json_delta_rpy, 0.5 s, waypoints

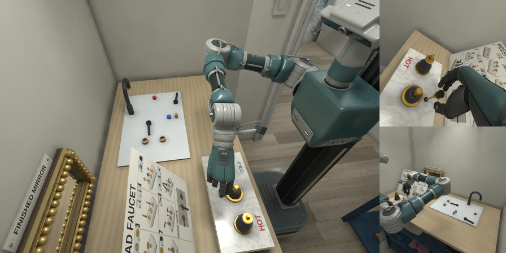R 438 187 140, 1 1 -100, 22 98 1, 32, tips 15 24 125, 24 71 126, 7 70 125, -10 40 64, -21 39 59. Base. Camera 566 456 717, -7 -67 -74, -99 12 -2

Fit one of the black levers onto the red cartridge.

{"arm": {"position": {"x": 12.7, "y": -21.1, "z": 23.2}, "rotation": {"roll": 0.1, "pitch": 0.1, "yaw": -4.2}, "grip": 0.34, "thumb": {"thumb_x": 0.1, "thumb_y": -0.2, "thumb_z": 0.0}, "index": {"index_x": 0.0, "index_y": 0.2, "index_z": 0.0}, "middle": {"middle_x": 0.0, "middle_y": 0.4, "middle_z": 0.0}, "ring": {"ring_x": 0.0, "ring_y": -0.1, "ring_z": 1.5}, "little": {"little_x": -0.1, "little_y": 0.0, "little_z": 0.8}}, "base": {"forward": 0.0, "left": 0.1, "turn_left": 0.0}}
